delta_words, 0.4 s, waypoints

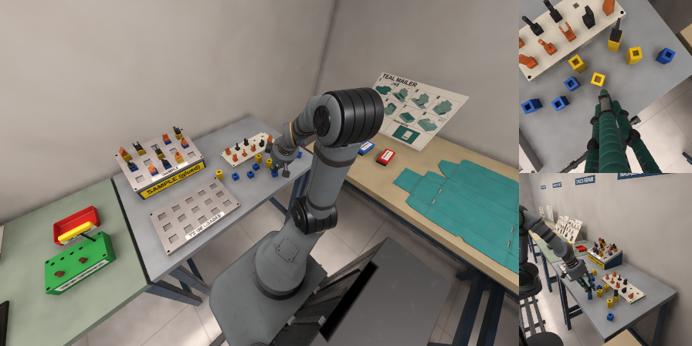R 72 592 559, -13 91 40, 69 -21 70, 26. Base. Camera 653, 0 75 66, 100 0 0

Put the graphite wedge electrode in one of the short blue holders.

R down 10 tipaway 0 close 9
